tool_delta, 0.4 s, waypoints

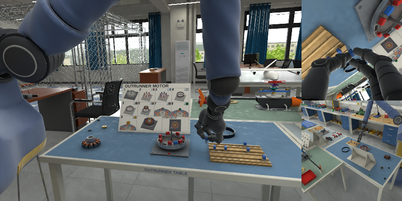R 237 360 820, 7 76 65, -61 -48 63, 0, tips 0 -11 176, 15 12 178, -15 4 175. Base. Camera 441, -1 23 97, 100 4 0

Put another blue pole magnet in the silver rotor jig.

R542583525504495508500t500507497i500491496m500499499 B500500500
